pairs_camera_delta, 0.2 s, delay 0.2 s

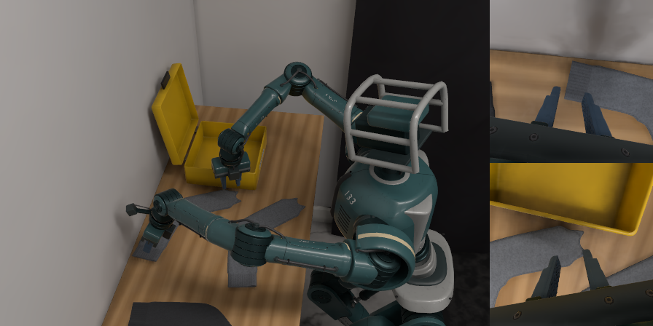R -44 64 1829, -2 61 80, 96 -20 18, 34. L -271 231 1658, -34 62 71, 30 -64 70, 34. Base. Camera 1355, -3 -74 -67

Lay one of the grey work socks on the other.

R: position x=+0 y=+3 z=+5 rotation rx=+0.0 ry=-0.1 rz=+0.0 | L: position x=-1 y=+3 z=+5 rotation rx=+0.0 ry=-0.1 rz=+0.1 | base forward=+0 left=+0 turn_left=+0.0
